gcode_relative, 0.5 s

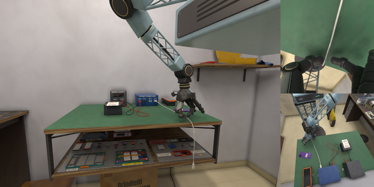R 503 -127 839, -7 -9 -99, 18 -98 7, 19, tips 0 -23 157, 30 124 157, 0 20 160, -30 125 157. Camera -81 423 1076, 92 -38 -12, -38 -92 1

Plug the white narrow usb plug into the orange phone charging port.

G91 G1 X0.3 Y2.5 Z-13.9 A0.0 B0.1 C-0.7 S19.3
